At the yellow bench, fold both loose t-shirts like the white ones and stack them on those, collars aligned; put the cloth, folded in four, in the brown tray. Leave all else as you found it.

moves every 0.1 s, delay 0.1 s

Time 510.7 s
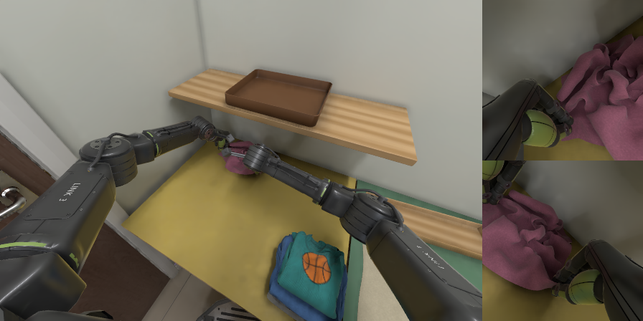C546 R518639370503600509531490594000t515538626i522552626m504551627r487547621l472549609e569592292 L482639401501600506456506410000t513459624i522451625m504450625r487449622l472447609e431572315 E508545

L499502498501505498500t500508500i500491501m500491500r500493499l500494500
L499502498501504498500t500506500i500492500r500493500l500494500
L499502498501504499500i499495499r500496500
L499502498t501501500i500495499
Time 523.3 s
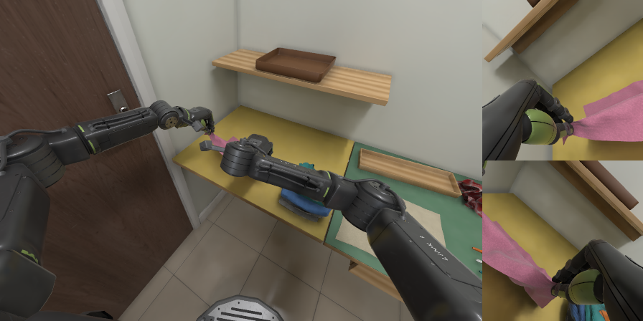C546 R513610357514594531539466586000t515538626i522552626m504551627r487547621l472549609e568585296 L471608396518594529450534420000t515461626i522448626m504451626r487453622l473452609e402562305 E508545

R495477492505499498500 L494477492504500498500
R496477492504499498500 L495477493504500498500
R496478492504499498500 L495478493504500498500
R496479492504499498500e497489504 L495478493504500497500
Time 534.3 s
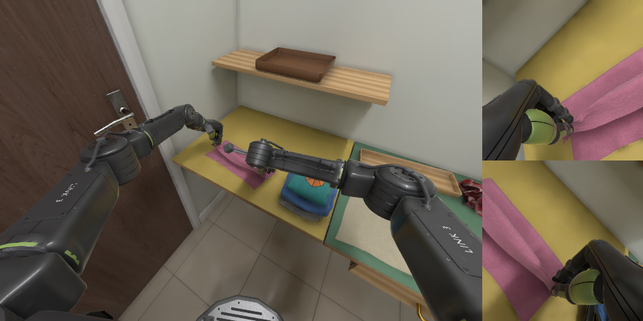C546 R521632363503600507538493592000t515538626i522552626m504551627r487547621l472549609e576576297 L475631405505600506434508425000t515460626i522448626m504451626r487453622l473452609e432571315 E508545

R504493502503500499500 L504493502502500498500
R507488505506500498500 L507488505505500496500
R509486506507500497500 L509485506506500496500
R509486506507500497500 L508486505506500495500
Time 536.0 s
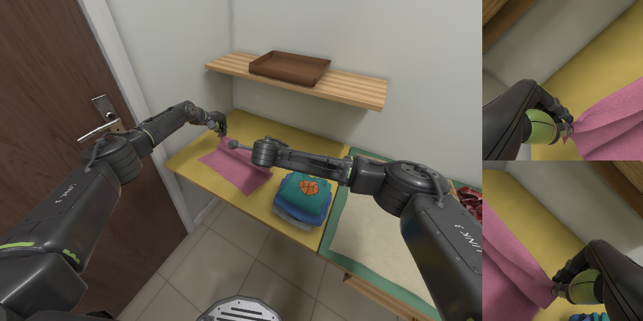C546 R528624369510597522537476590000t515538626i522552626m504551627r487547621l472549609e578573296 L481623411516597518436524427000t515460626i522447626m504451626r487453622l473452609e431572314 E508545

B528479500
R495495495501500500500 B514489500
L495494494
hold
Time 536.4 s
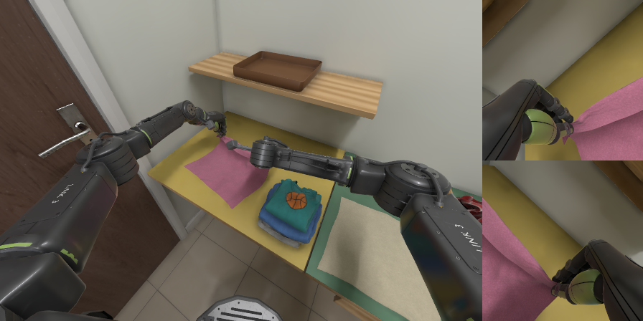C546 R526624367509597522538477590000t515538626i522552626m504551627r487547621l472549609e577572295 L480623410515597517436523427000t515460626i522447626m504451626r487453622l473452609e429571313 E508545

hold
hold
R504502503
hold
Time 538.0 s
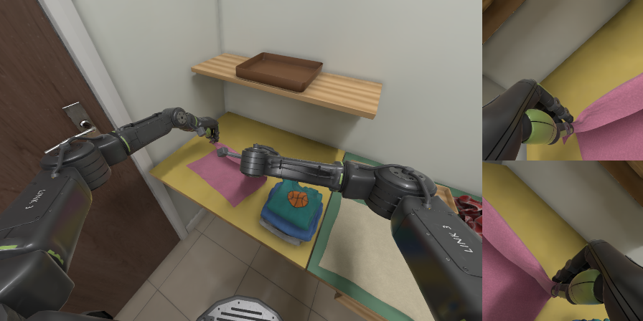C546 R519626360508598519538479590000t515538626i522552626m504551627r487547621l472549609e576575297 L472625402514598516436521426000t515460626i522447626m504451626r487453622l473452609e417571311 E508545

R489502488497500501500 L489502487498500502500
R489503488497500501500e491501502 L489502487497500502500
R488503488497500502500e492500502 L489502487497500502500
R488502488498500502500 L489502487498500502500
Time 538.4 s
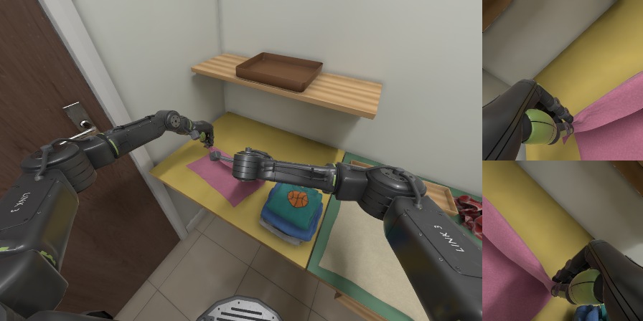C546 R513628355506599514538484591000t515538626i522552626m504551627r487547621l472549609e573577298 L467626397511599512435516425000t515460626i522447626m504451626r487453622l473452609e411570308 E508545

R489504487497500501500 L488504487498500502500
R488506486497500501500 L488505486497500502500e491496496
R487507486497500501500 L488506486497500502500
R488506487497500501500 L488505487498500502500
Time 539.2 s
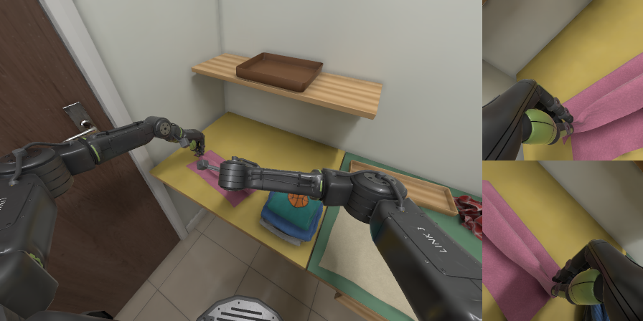C546 R505632347504600508539491592000t515538626i522552626m504551627r487547621l472549609e567580298 L458631388506600506435508424000t515460626i522448626m504451626r487453622l473452609e403569304 E508545

hold
hold
L501497500
hold
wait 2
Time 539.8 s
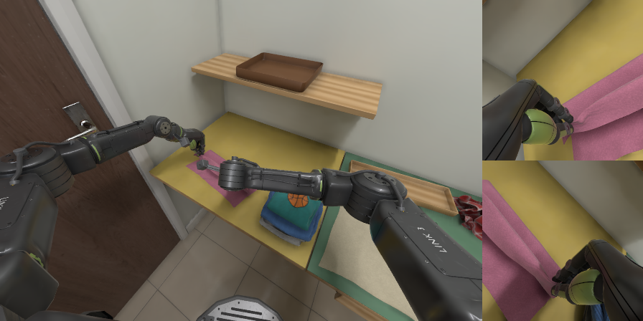C546 R504632347504600508539491592000t515538626i522552626m504551627r487547621l472549609e567580298 L458631389506600506435508424000t515460626i522448626m504451626r487453622l473452609e403568304 E508545

R499501497498500501500 L499501498499500501500
R496503495496500502500 L498502497498500503500
R495504495496500502500 L497503496497500503500
R496503495496500502500 L497503496496500503500
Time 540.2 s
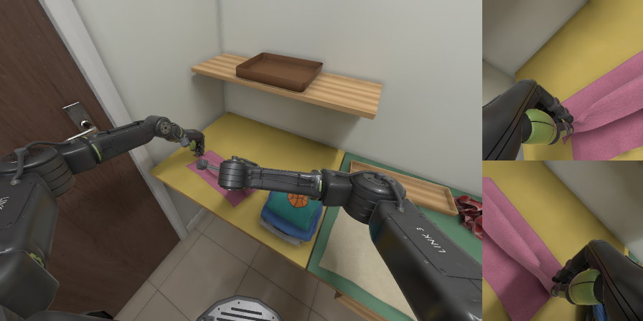C546 R504633346502600505539495592000t515538626i522552626m504551627r487547621l472549609e566581298 L458632388504600504435506424000t515460626i522448626m504451626r487453622l473452609e403568304 E508545

R496503495496500502500 L497503496496500503500
R496503495496500502500 L498502496497500503500
R496503494496500502500 L497503496497500503500
R496504494496500502500 L497504496497500503500
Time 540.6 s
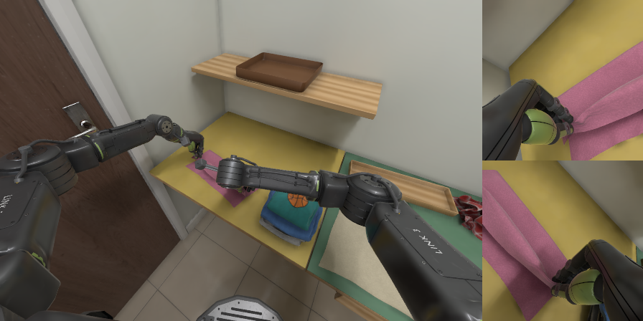C546 R501635344499600499539501592000t515538626i522552626m504551627r487547621l472549609e565582298 L456633387499600499435499424000t515460626i522448626m504451626r487453622l473452609e404568305 E508545

R497505496496500502500 L498505496496500504500
R498505497495500502500 L499505497496500504500
R499506497495500502500 L499505497496500504500
R499506497495500502500 L498505497496500504500
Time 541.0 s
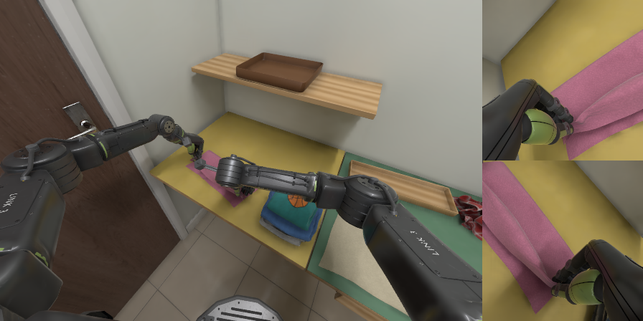C546 R499637342497600492539509592000t515538626i522552626m504551627r487547621l472549609e564583297 L454636385494600493435491424000t515460626i522448626m504451626r487453622l473452609e407568306 E508545

R499503498
L500500498
hold
hold
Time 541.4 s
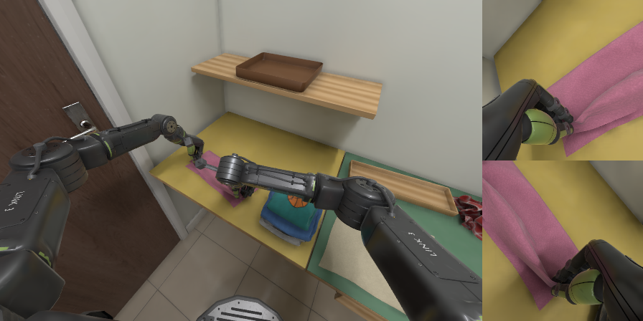C546 R499639341495599487539514591000t515538626i522552626m504551627r487547621l472549609e564584297 L454638385491599490435486425000t515460626i522448626m504451626r487453622l473452609e408568307 E508545

L501498499
hold
R501500499 L501500499
R500503499501500500500 L500502499501500499500
R499505499 L500504499
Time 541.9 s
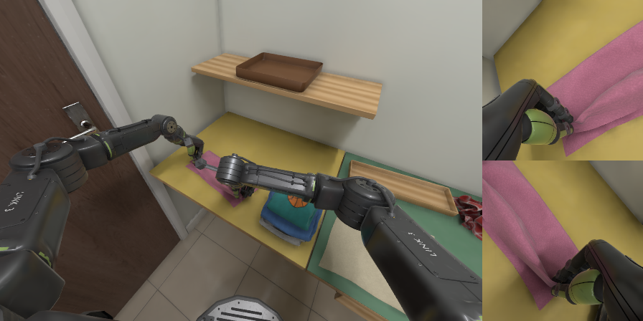C546 R499640341495599487539514591000t515538626i522552626m504551627r487547621l472549609e564585297 L454638385491599490435486425000t515460626i522448626m504451626r487453622l473452609e408568307 E508545

R499504498502500500500 L500505499501500499500
R499504498 L501504499
R499505498501500499500 L501504499501500499500
R499504499501500499500 L501503499
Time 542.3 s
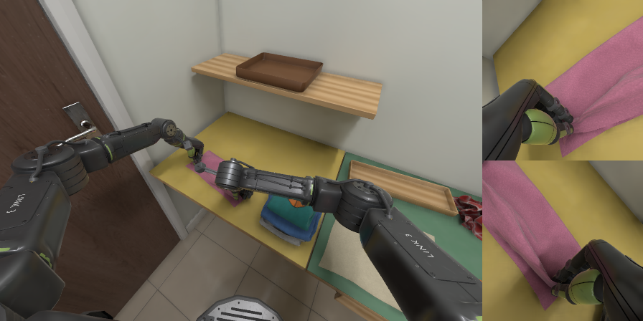C546 R498642341495599489539512591000t515538626i522552626m504551627r487547621l472549609e563586296 L453641385493599491435488425000t515460626i522448626m504451626r487453622l473452609e408570307 E508545

R500501499 L500501498501500500500
hold
hold
L501498499
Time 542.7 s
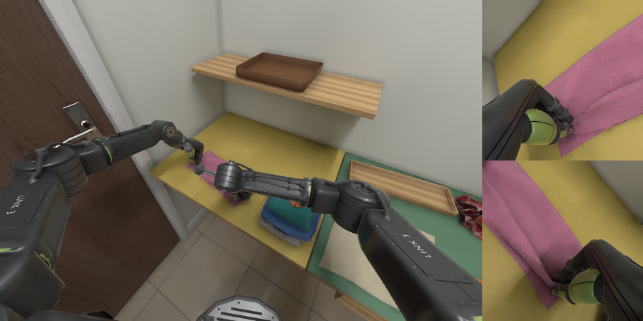C546 R498643341496599490539511592000t515538626i522552626m504551627r487547621l472549609e562586296 L453642385493599492435489425000t515460626i522448626m504451626r487453622l473452609e408571306 E508545

Rt501522493i499492497 Ll500499500
R500499498t501513495i499500499m500499498r499506501l499505501 L500498498t501490496i499504498m500499499r500494500l498494501
R500499497t500497498i499509500m500511500r499516501l498516501 L499498497t500505499i499489501m500486501r499485501l498484501
R500498496t500486498i499517500m500515499r500523500l500521500 L499498497t499517499i499483500m500482500r499477500l500481501
R500498496t500482499i500517499m500518499r500518500e500497501 L499498497t500520500i499484500m501484500r500481500l500485500
R500499496i500514499r501510499l501508499 L499498496t500514500i500489499m500489499r501490499l501493499
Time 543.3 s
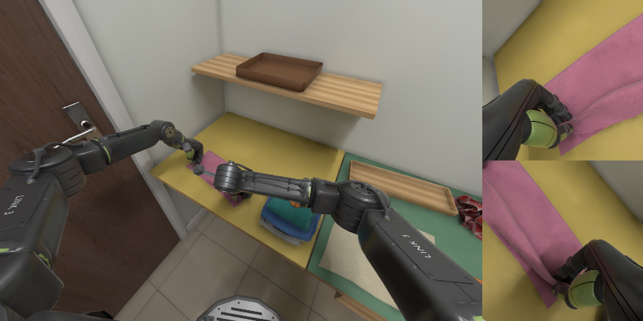C546 R497643340496599490539511592008t516536624i521559626m504560626r487561622l471562610e562587296 L453641384493599492435489425009t515464625i521439627m504440626r486440623l471438610e407571306 E508545

R499498497t500494500i500506499r501504500l501506499 L499498496r501496499l501493499
R499498496 L499499497
R499498496 L499498497
R500499497 L499498496
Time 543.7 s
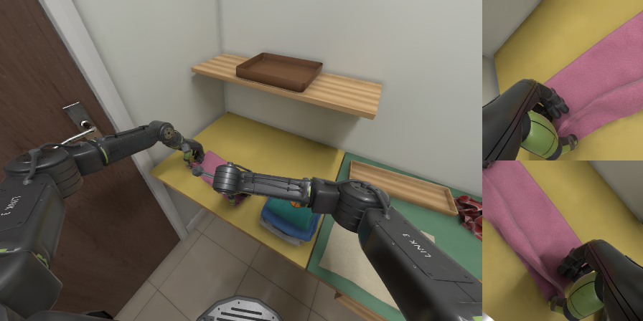C546 R497643339496599490539511592035t515522624i521572625m504571625r488571622l472573609e562586296 L452641383493599492435489425034t515478625i521429626m504429625r487429621l472427609e406570305 E508545

R500499497 L499498497
R500499496 L499498497
R500498496 L499498496
R500498496 L498498496
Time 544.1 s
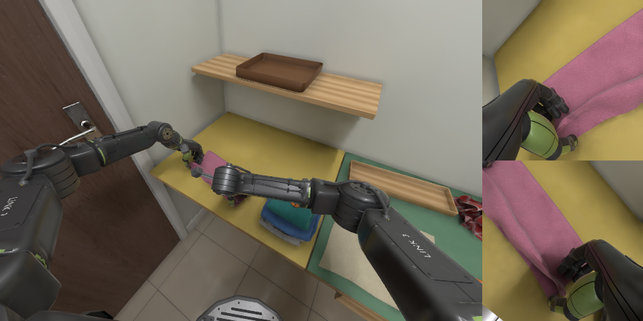C546 R496643338496599490539511592035t515522624i521572625m504572625r488571622l473574609e562586296 L451641382493599492435489425034t515478625i521428626m504429625r487428621l473426609e404570304 E508545

R499498497
R500499498 L500498498
hold
hold
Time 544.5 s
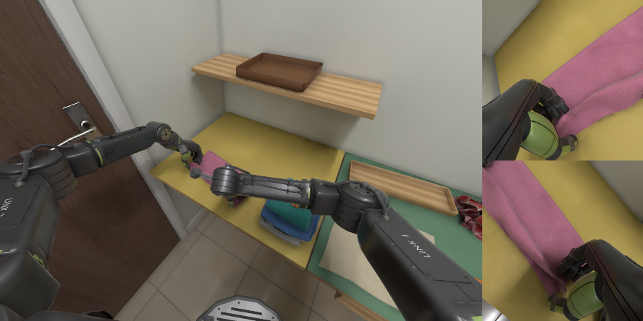C546 R496642337496599490539511592035t515522624i521572625m504572625r488571622l473574609e562586296 L451641381493599492435489425034t515478625i521428626m504429625r487428621l473426609e403570304 E508545

hold
R500493498502498500500 L501493499501499499500
R500486498503496499500 L500487499502497499500
R501483498503495499500 L500484498502497499500
R501484500503495499500 L500485498502496498500
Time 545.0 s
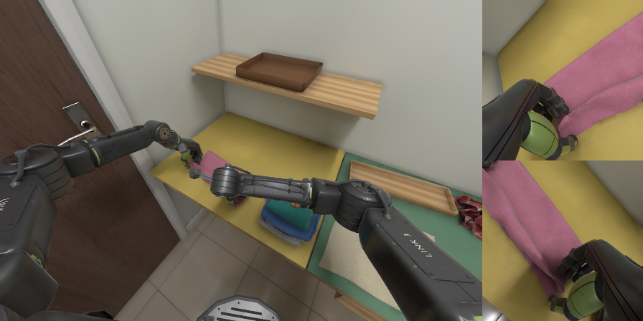C546 R496640337497600492536508593035t515522624i521572625m504572625r488571622l473574609e563585296 L451639381494600493437491423034t515478625i521428626m504429625r487428621l473426609e402569303 E508545

R500487510504491499500 L500489499502494499500e496493499
R499490520504487500500 L500494500501492500500e498491500
R500492524504486501500 L499496500501491500500e497495498
R500492523504486501500 L499496499501491499500e497498498
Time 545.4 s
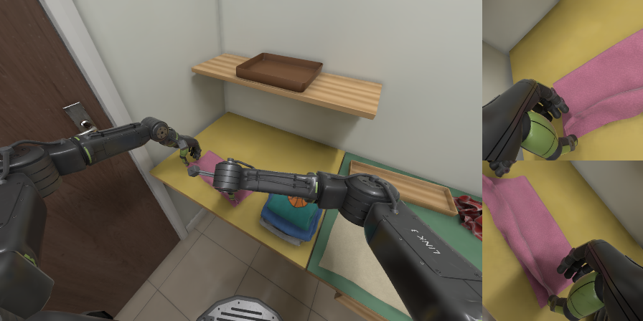C546 R496634342499600497523503597035t516522624i521572625m504572625r488571622l473574609e565581298 L450634382496600495444494418034t515478625i521428626m504429625r487428621l473426609e400565302 E508545

R499491523504486501500 L499496498501491499500
R499492523504486501500 L499496498501491500500
R500492523504486501500e505491502 L499496499501490500500
R500491524505486501500e505490502 L499496499501490500500
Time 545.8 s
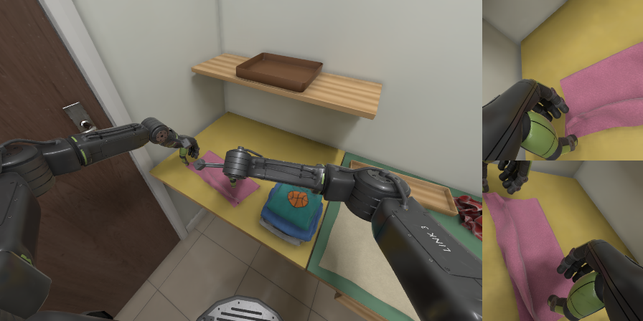C546 R495632353498600502502498600035t516522624i521572625m504572625r488571622l473574609e568578298 L450633381498600496456496410034t515478625i521428626m504429625r487428621l473426609e398564301 E508545

R499492523504485501500 L499496499501491500500
R499492522504485501500 L499496499501491500500
R499491523504486501500 L500496499501491500500
R500492523504486500500 L499496499501491500500
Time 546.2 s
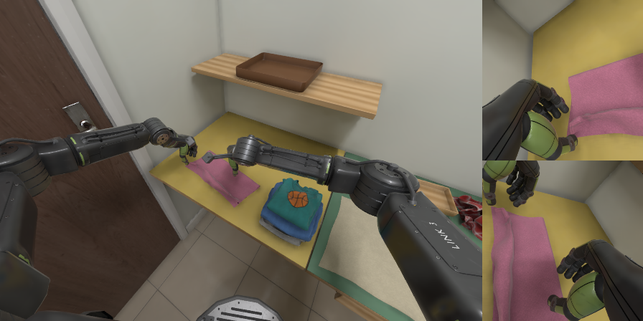C546 R494628364496600507479492597035t516522624i521572625m504572625r488571622l473574609e570575299 L449632382499600497469497405034t515478625i521428626m504429625r487428621l473426609e397563300 E508545

R499492523504486501500 L499496499502491500500
R499491523504486501500 L499496499501491500500
R500491523505486501500 L500496499501491500500
R500492522505487501500 L500496499501491500500
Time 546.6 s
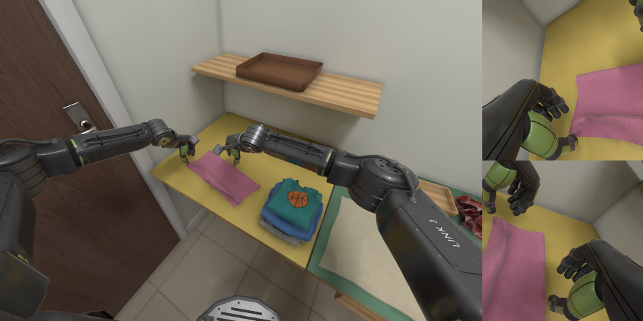C546 R494625375493599512459487590035t516522624i521572625m504572625r488571622l473574609e568572300 L448631382499600499483499401034t515478625i521428626m504429625r487428621l473426609e397563300 E508545

R501495513503492500500
R500497503501497500500
L501498498500500500500
hold
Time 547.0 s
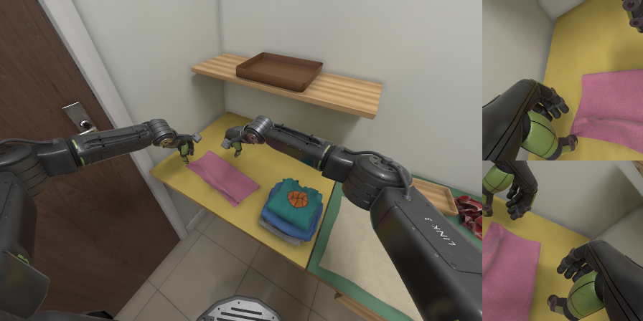C546 R494623381491598515447483583035t515522624i521572625m504572625r488571622l473574609e565572300 L448630382500600500491500400034t515478625i521428626m504429625r487428621l473426609e397563300 E508545

hold
hold
R502500498
hold
hold
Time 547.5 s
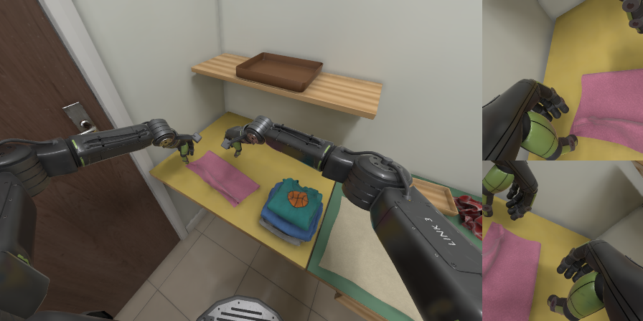C546 R494623381491598515448483583035t515522624i521572625m504572625r488571622l473574609e565572300 L448630382500600500491500400034t515478625i521428626m504429625r487428621l473426609e397563300 E508545

hold
R502498498 L501499499
R503498498 L503499499 B501500502
R506499498500501500500e503497500 L506499499 B501501504
R508499497 L508499499500501500500 B502501506
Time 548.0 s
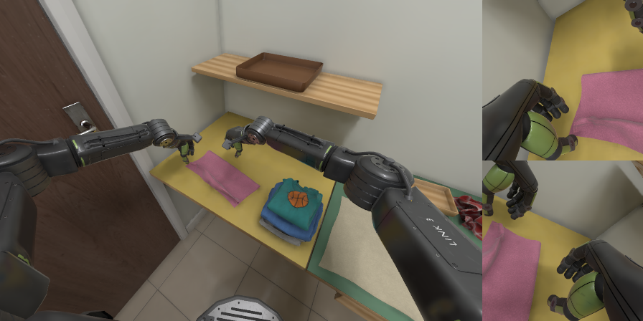C546 R494623381491598515448483583035t515522624i521572625m504572625r488571622l473574609e566572300 L448630382500600500491500400034t515478625i521428626m504429625r487428621l473426609e397563301 E508545

R510498496500502500500 L510499499500502500500 B503501507
R512499496 L512498499500502500500 B503502509
R515499496500502500500 L515498499500502500500 B503503511
R516499494500503500500 L516499498501503500500 B504503513
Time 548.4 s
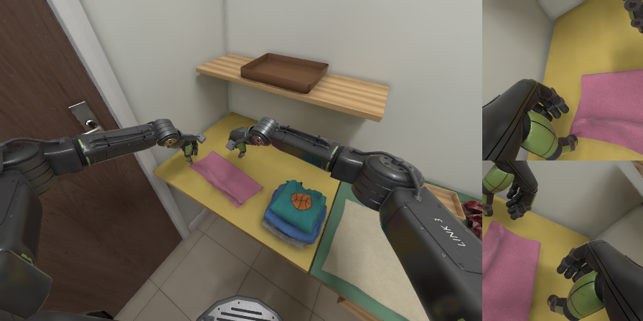C546 R498623380491598515450483585035t515522624i521572625m504572625r488571622l473574609e570571300 L452630382500600500489500401034t515478625i521428626m504429625r487428621l473426609e399564302 E508545

R517499493500503500500 L518499498501503500500e509498507 B505503514
R520499493500503500500 L521499498500503500500 B505503516
R523499492500503500500 L523498498500503500500 B506503517
R523499491500504500500e520499493 L523498497500504500500 B506503518
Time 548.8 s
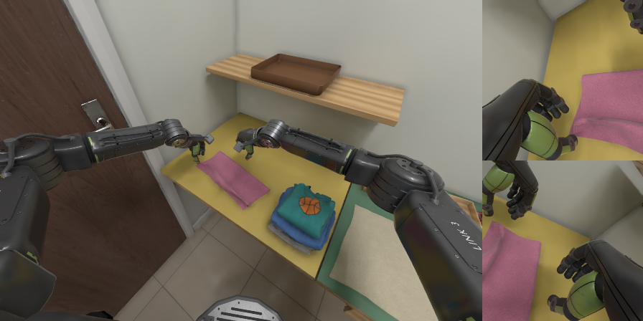C546 R506623378492598515453483587035t515522624i521572625m504572625r488571622l473574609e578571298 L460630381500600500485500401034t515478625i521428626m504429625r487428621l473426609e403563305 E508545

R524499491500504500500e521498492 L525499497500504500500 B506504519
R525498490500504500500e522498491 L526499496500504500500 B507504521
R525499488500504500500e522500490 L526499495500504500500 B507504522
R527499488500504500500e522501489 L528499496500504500500 B507504523
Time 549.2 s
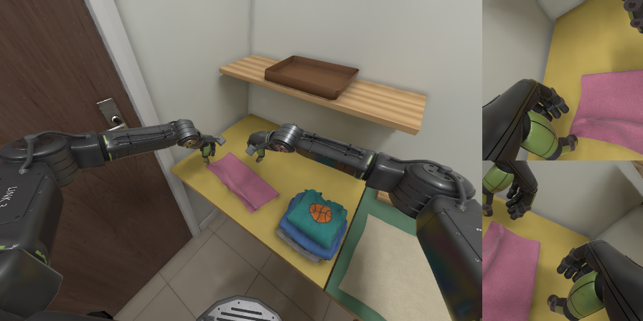C546 R516623374493598516459482589035t515522624i521572625m504572625r488571622l473574609e587571294 L470630380500600500479500402034t515478625i521428626m504429625r487428621l473426609e408564308 E508545

R528499488500505500500e522500488 L529499495500505500500 B507505523
R527499487500505500500 L529498494500505500500 B508505523
R527499486500504500500 L528498493500504500500 B508505523
R527499486500504500500 L529499493500504500500 B508505524
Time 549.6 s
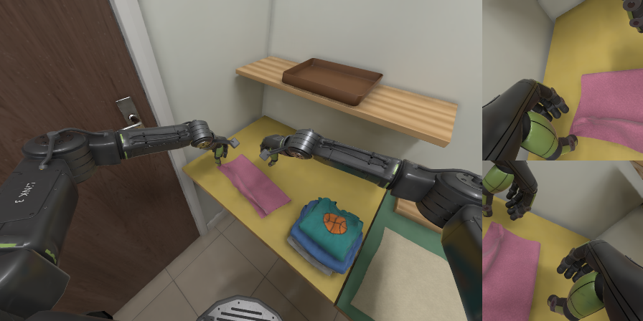C546 R528623369494598517465482592035t515522624i521572625m504572625r488571622l473574609e597572289 L483630378500600500472500404034t515478625i521428626m504429625r487428621l473426609e415565311 E508545

R527499486500505500500 L529499493500505499500 B507505523
R526499485499505500500 L528498492501505499500 B507504523
R525499484499504500500 L527498491501505500500 B508504523
R524499484500504500500 L527499491500504500500e519499506 B508504523
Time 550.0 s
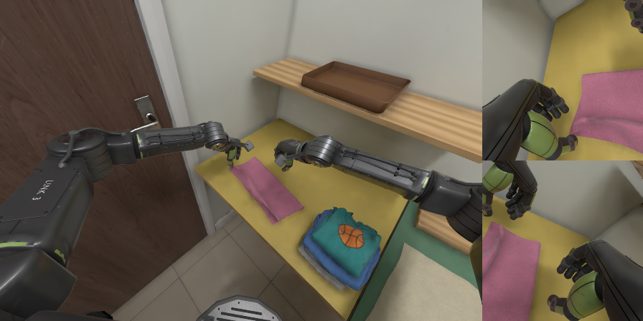C546 R540623363495598517472482594035t515522624i521572625m504572625r488571622l473574609e607572281 L495630375500600500465500406034t515478625i521428626m504429625r487428621l473426609e422566314 E508545

R524499485500504500500 L526500492500504500500 B507505522
R522499485500504500500e516495484 L524499492500504500500 B507505521
R521499485500504500500 L523498490500504500500 B507504520
R520499486500504500500 L522498491500504500500 B506503520
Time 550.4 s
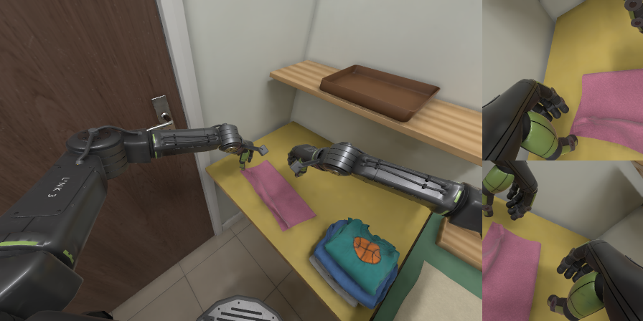C546 R550623356496598517478482596035t515522624i521572625m504572625r488571622l473574609e615571273 L507631372500600500459500409034t515478625i521428626m504429625r487428621l473426609e429566316 E508545

R519499486500504500500 L521499491500504500500 B505503518
R517499486500503499500 L519499491500503500500 B505503517
R514499488500503500500 L516498492500503500500 B505503515
R512499490500503500500 L514499493500503499500 B505503514
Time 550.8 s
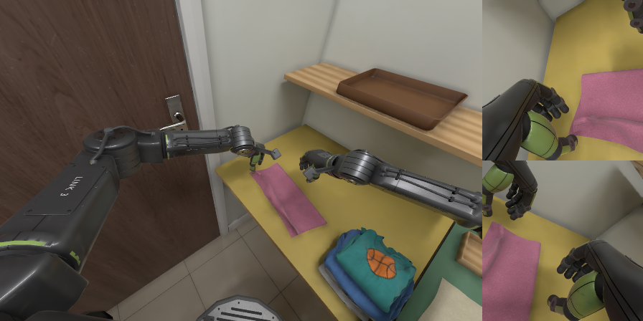C546 R559623350497598518483482597035t515522624i521572625m504572625r488571622l473574609e620570266 L516630368499600500454500411034t515478625i521428626m504429625r487428621l473426609e435567317 E508545

R511499490 L513499494500502499500 B504503512
R509499491499502500500 L511499494500502500500e509498501 B504502511
R508499492 L509499494e508497501 B503502509
R506499494500501500500 L507499496500501500500 B502501507
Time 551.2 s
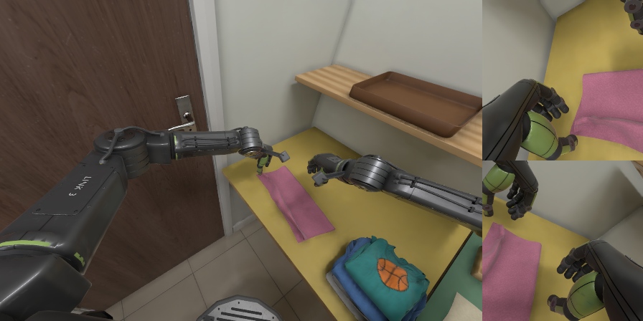C546 R564623346498598517487483598035t515522624i521572625m504572625r488571622l473574609e623570260 L522630365500600500451500413034t515478625i521428626m504429625r487428621l473426609e439567317 E508545

R504499495 L505499497 B501501505
R502498496500501500500 L502498498501501500500
L500498498
hold
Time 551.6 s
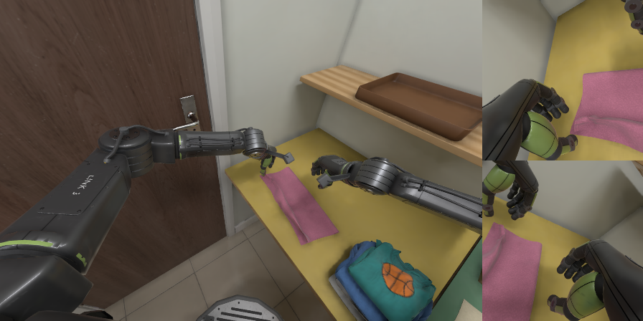C546 R566623344498598517489483598035t515522624i521572625m504572625r488571622l473574609e625569258 L525630364500600500450500414034t515478625i521428626m504429625r487428621l473426609e441566318 E508545

hold
R499501503499497501500t499498500i500502500m500502500r500503500l500503500 L500501499500494500500t500503500i500497500m500496500r500496500l500497500
R499503507499494503500 L500503499500487500500
R499504508499493504500l500502500 L501503499500485500500l500497500
